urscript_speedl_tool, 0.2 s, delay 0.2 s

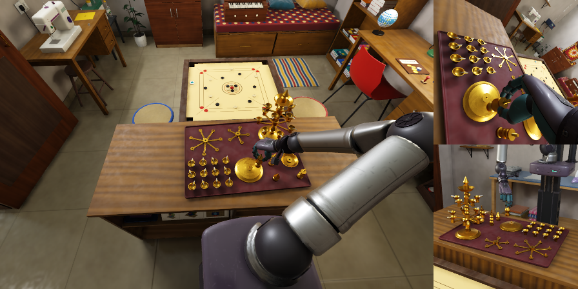R 209 786 485, 1 100 0, -76 0 65, 20, tips 16 28 124, 24 63 125, 7 64 126, -10 43 56, -22 42 51. Base. Head -6 54. Camera 1717, 0 81 58, 100 0 0

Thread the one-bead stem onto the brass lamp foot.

speedl(in_tool([0.005, 0.013, 0.009, 0.01, 0.00, -0.03]), a=5)
rq_move(240)
set_thumb([0.000, 0.000, 0.000])
set_index([0.000, 0.000, 0.000])
set_middle([0.000, 0.000, 0.000])
set_ring([0.000, 0.000, 0.000])
set_little([0.000, 0.000, 0.000])
set_base([0.000, 0.000, 0.00])
set_head([0.00, 0.00])
